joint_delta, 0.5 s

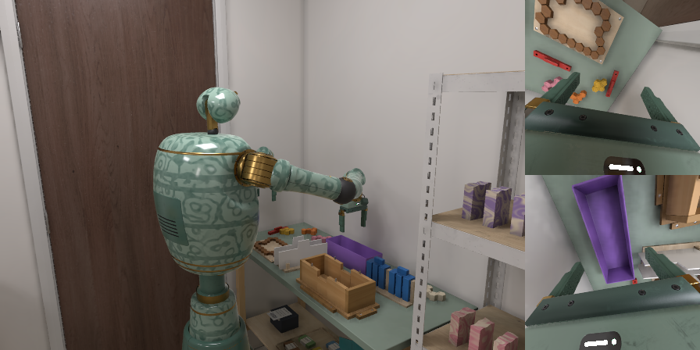R joints 71 29 -72 63 -144 107 100, 569 -242 173, -1 0 -100, -97 22 0, 110. L joints 51 -23 29 85 66 162 80, 516 242 226, 0 0 -100, 0 100 0, 110. Torso joints 440. Base. Camera -773 -1126 747, 67 72 -21, 73 -68 -2

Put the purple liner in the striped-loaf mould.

R491497502492500487502500 B500500500
